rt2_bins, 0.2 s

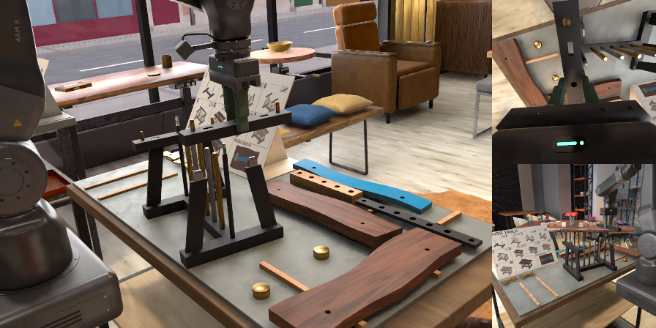R 442 -121 285, 0 2 -100, 16 99 2, 30. Base. Camera -71 -845 532, 55 76 -35, 79 -61 -8

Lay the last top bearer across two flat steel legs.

0 120 145 129 125 128 126 209 128 128 128
